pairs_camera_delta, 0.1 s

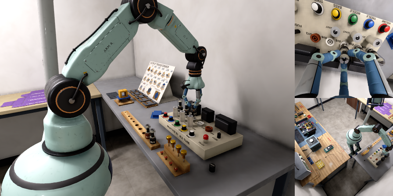R 237 33 902, 5 94 33, -17 -31 93, 22, tips 0 -18 146, 17 9 146, -18 11 146. Base. Camera 493, -5 -94 -33

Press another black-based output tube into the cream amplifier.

position x=-1 y=+0 z=+0 rotation rx=+0.0 ry=+0.0 rz=-0.3 grip=-15 thumb thumb_x=+0 thumb_y=+15 thumb_z=-7 index index_x=-19 index_y=-10 index_z=-11 middle middle_x=+19 middle_y=-12 middle_z=-11
